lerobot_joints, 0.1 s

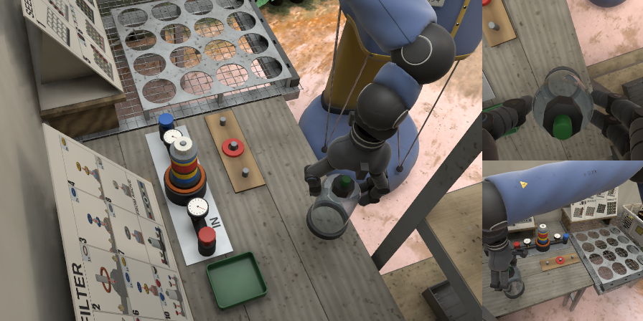R joints -36 142 34 92 -73 38 45, 787 -449 185, -1 0 -100, 11 99 0, 75, tips 0 -50 177, 15 48 178, -15 47 178. Torso joints 455. Base. Camera 1248 -737 981, -56 9 -82, 7 100 7
{"j1.pos": -36.5, "j2.pos": 141.5, "j3.pos": 33.6, "j4.pos": 91.8, "j5.pos": -72.7, "j6.pos": 38.4, "j7.pos": 44.9, "grip.pos": 49, "thumb_x.pos": 0.0, "thumb_y.pos": -50.3, "thumb_z.pos": 176.8, "index_x.pos": 15.2, "index_y.pos": 47.8, "index_z.pos": 178.3, "middle_x.pos": -15.2, "middle_y.pos": 47.3, "middle_z.pos": 178.3, "t1.pos": 454.8, "forward.pos": 0.0, "left.pos": 0.0, "turn_left.pos": 0.0}

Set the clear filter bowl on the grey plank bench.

{"j1.pos": -39.0, "j2.pos": 139.6, "j3.pos": 35.3, "j4.pos": 93.4, "j5.pos": -71.7, "j6.pos": 35.3, "j7.pos": 51.8, "grip.pos": 40, "thumb_x.pos": 0.0, "thumb_y.pos": -33.4, "thumb_z.pos": 174.6, "index_x.pos": 15.2, "index_y.pos": 35.6, "index_z.pos": 176.9, "middle_x.pos": -15.2, "middle_y.pos": 36.1, "middle_z.pos": 177.0, "t1.pos": 455.6, "forward.pos": 0.1, "left.pos": 0.0, "turn_left.pos": 0.0}
